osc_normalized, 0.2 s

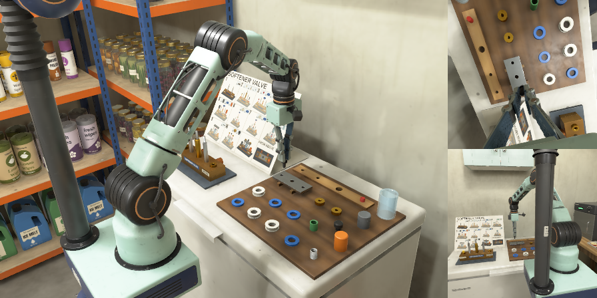R 585 148 129, 1 0 -100, -100 0 -1, 10. Base. Camera -235 -722 784, 50 73 -46, 81 -59 -7

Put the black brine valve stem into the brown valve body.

[-0.233, 0.204, 0.006, 0.000, 0.000, 0.000, 1.00, 0.000, 0.000, 0.000]
